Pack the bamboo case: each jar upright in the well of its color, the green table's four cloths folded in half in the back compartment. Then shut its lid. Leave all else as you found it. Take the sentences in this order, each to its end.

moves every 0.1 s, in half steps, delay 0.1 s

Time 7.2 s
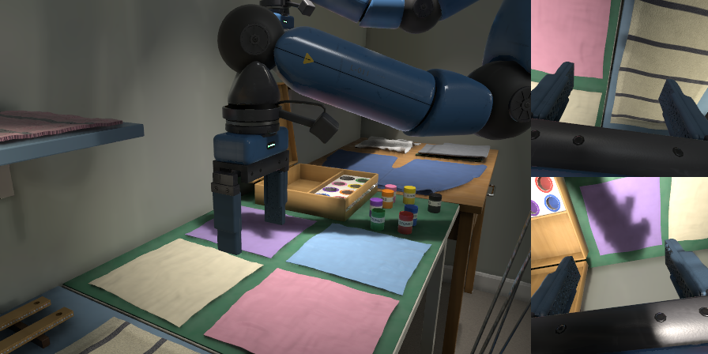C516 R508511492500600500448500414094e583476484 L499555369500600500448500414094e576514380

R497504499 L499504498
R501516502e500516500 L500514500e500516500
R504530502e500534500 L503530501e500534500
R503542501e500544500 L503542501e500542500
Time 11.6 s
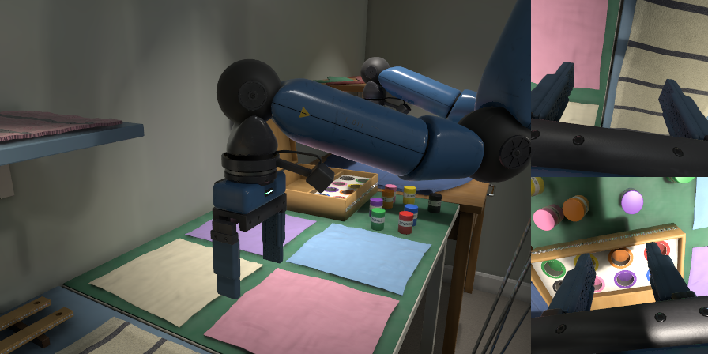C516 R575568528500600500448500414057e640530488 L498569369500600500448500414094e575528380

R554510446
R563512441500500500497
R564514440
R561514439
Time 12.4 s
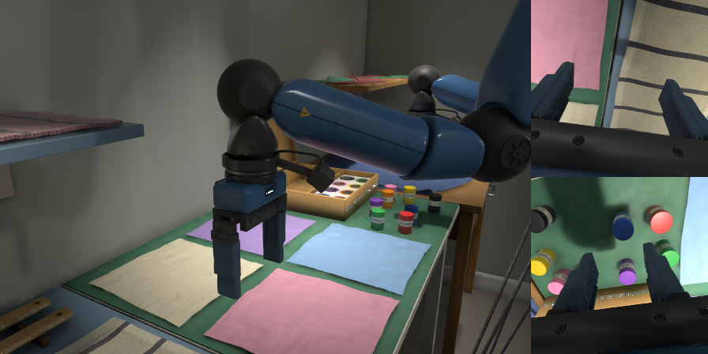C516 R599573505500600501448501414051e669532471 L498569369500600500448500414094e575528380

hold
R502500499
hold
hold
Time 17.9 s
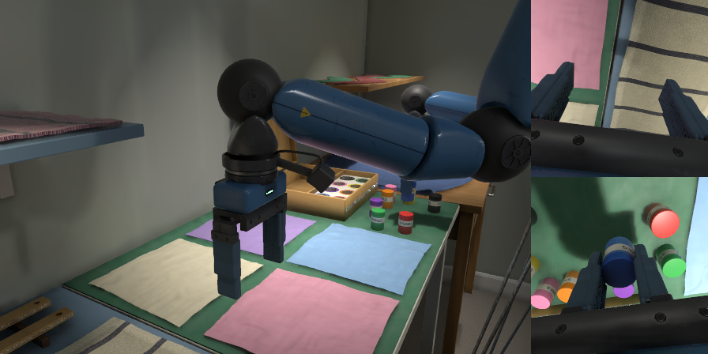C516 R594583507499600500448500414033e667533472 L498569369500600500448500414094e575528380

R436474529
R428486532
R425494534
R423498535
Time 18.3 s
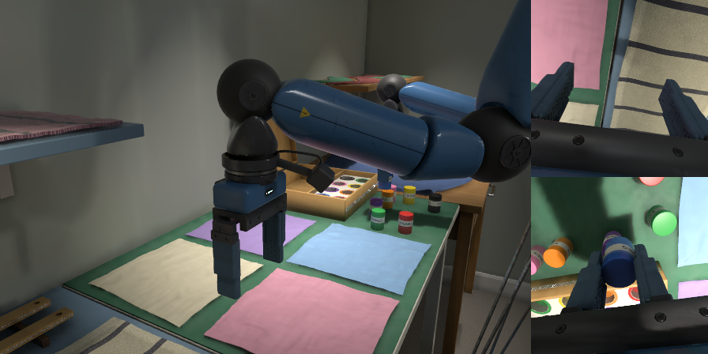C516 R579578513500600500448500414033e653533479 L498569369500600500448500414094e575528380

R421500536
R421498536
R421498536
R424500537
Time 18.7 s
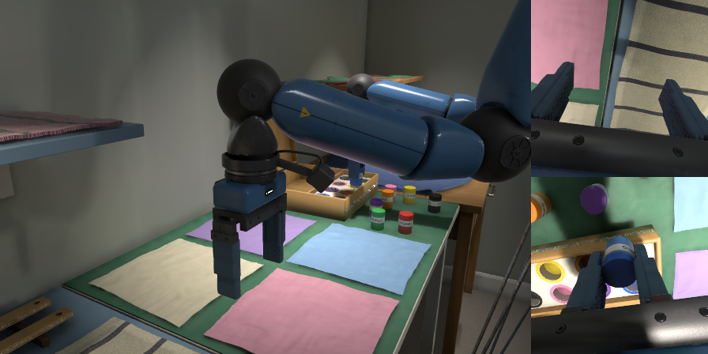C516 R564578520500600500448500414033e636529487 L498569369500600500448500414094e575528380

R427502535
R436508529
R446516523
R464524517
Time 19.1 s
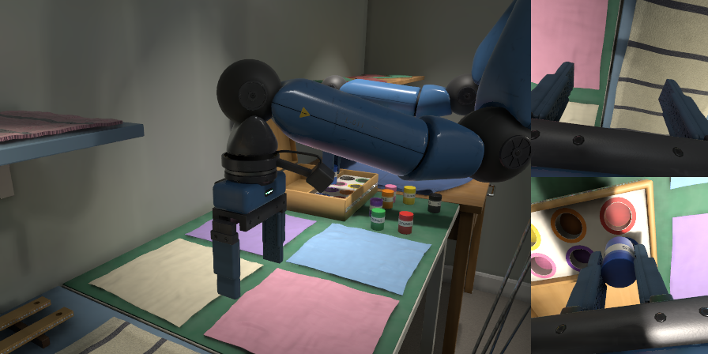C516 R546580528500600500448500414033e620522494 L498569369500600500448500414094e575528380

R478528511
R491526505
R498522501
R500516500
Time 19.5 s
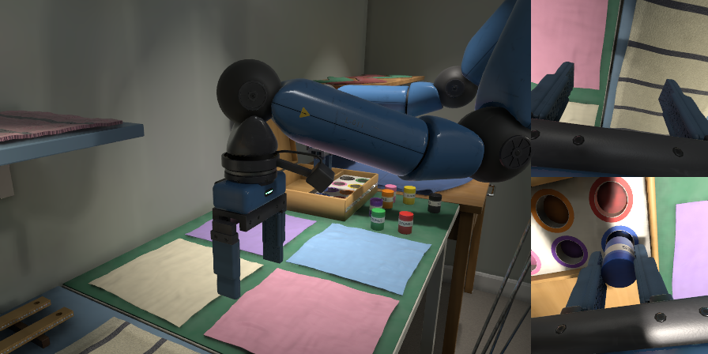C516 R542586531500600500448500414033e614518497 L498569369500600500448500414094e575528380

R500510500
hold
hold
hold
hold
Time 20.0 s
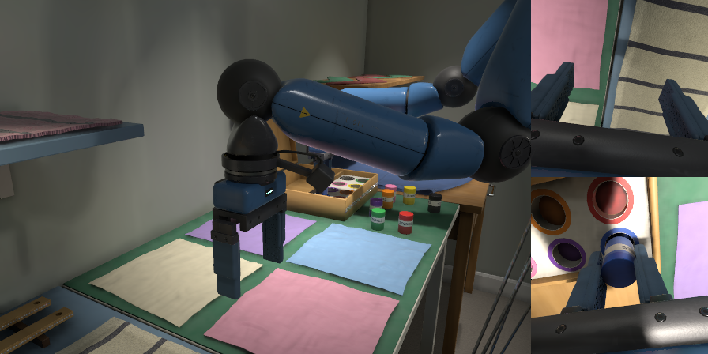C516 R542588531500600500448500414033e614518497 L498569369500600500448500414094e575528380

R502500499
R502502499
R500504500
R500508500
R500508500
R500508500
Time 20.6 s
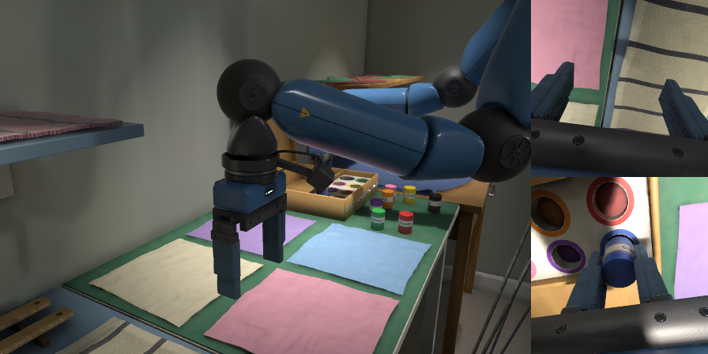C516 R542589530500600500448500414033e614517497 L498569369500600500448500414094e575528380

R500510500
R500510500
R500508500
R502508499
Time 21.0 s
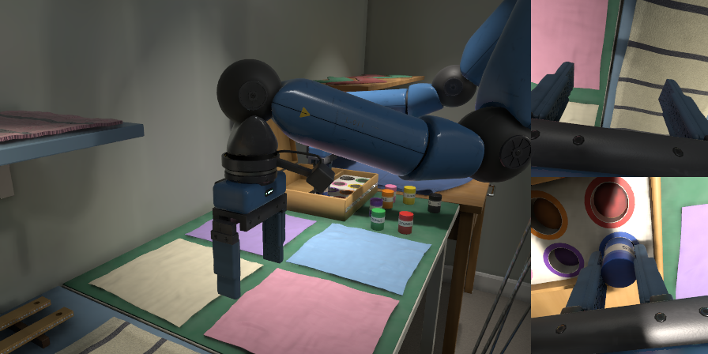C516 R542592531500600500448500414033e613517497 L498569369500600500448500414094e575528380

R502510499
R502510499
R500506500
R500504500
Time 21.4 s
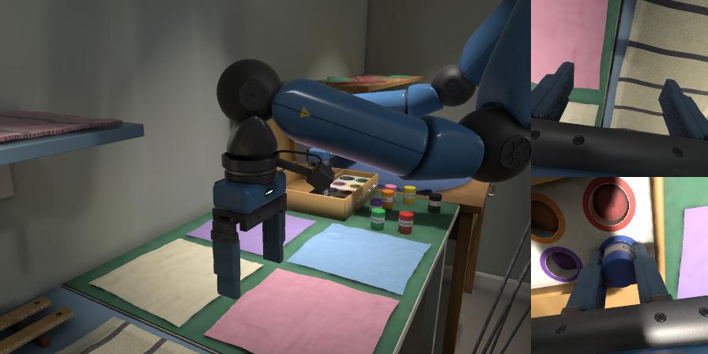C516 R542594530500600500448500414033e613517498 L498569369500600500448500414094e575528380

R500502500
hold
R500500500
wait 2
R500500500499500498511
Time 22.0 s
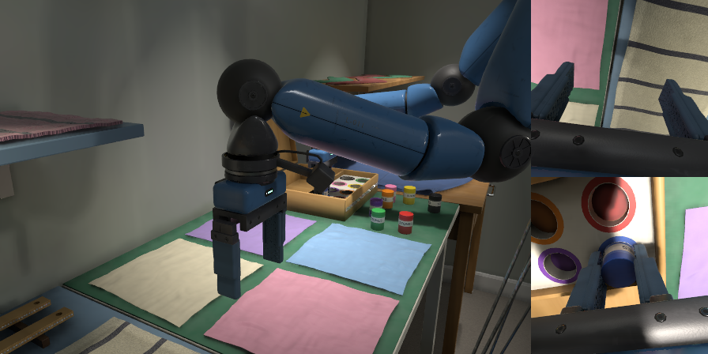C516 R542595530500600500448500414033e613517498 L498569369500600500448500414094e575528380

hold
hold
hold
hold
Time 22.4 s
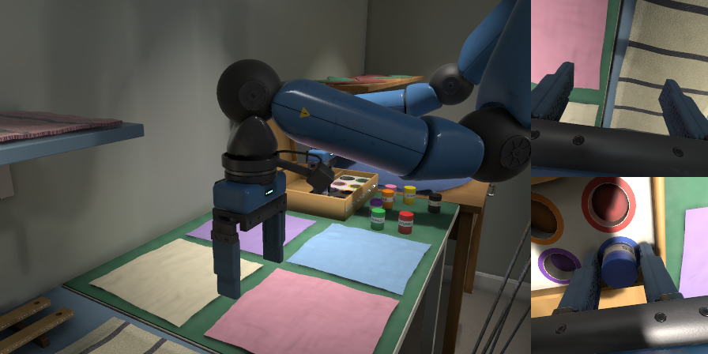C516 R542595530500600500448500414044e612516498 L498569369500600500448500414094e575528380

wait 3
R500496500
R502490499
R502482499
R502474499
R510466497
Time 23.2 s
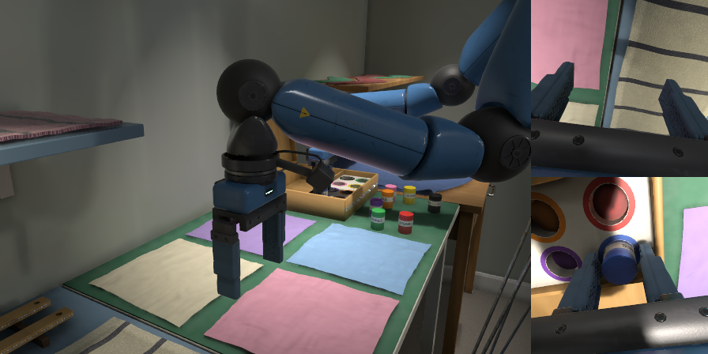C516 R542592530500600500448500414044e613517498 L498569369500600500448500414094e575528380

R519464493
R533468489
R549476484
R563488481
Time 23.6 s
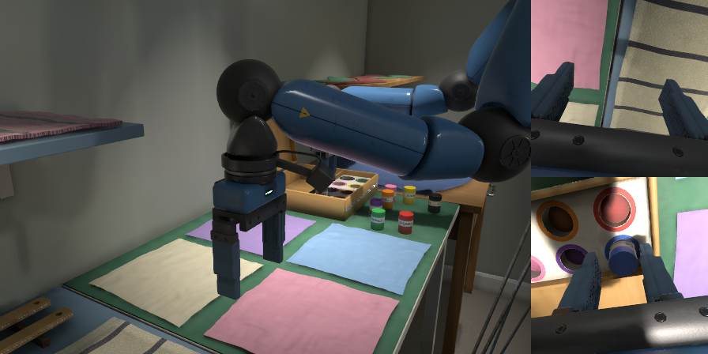C516 R546585529500600500448500414044e618521495 L498569369500600500448500414094e575528380

R573496477500500500500
R576502475
R576506475
R573510477500500500500
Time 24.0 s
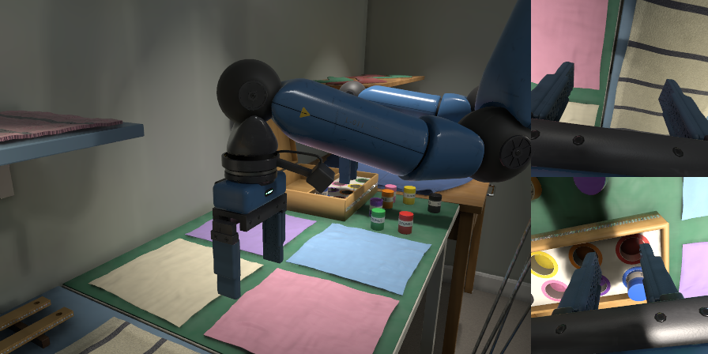C516 R561583524500600500448500414044e633528489 L498569369500600500448500414094e575528380

R565516479
R549526484
R535532488
R521536492
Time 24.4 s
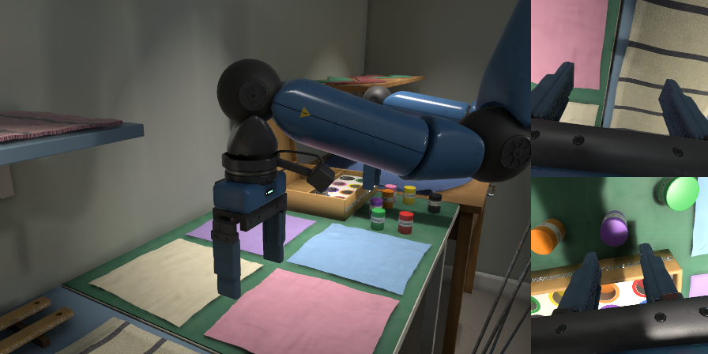C516 R575587520499600500448500414044e646532483 L498569369500600500448500414094e575528380

R511538495
R506538499
R502536499
R500530500
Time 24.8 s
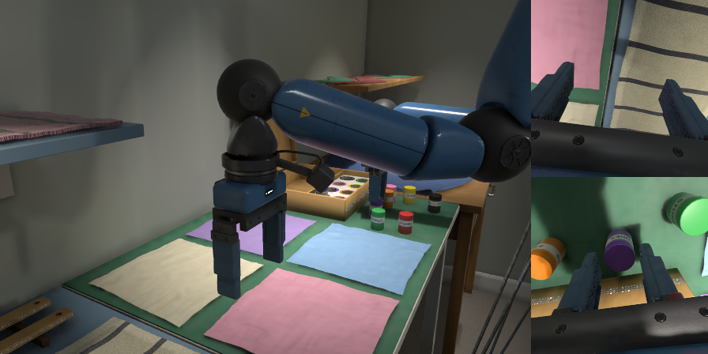C516 R578594518500600500448500414044e649532481 L498569369500600500448500414094e575528380

R498524501
R500516500
R500510500
hold
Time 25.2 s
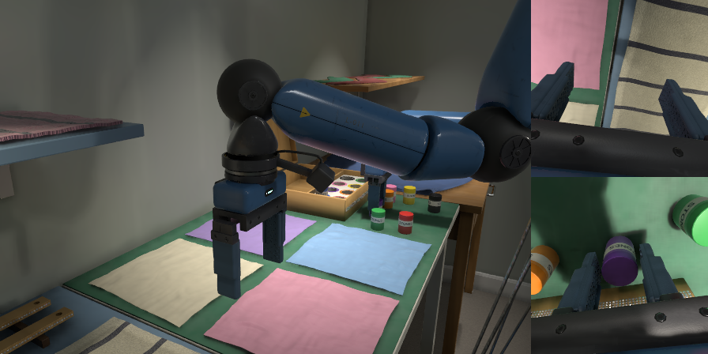C516 R578601519500600500448500414044e649532482 L498569369500600500448500414094e575528380

hold
hold
R500500500500500500497
hold
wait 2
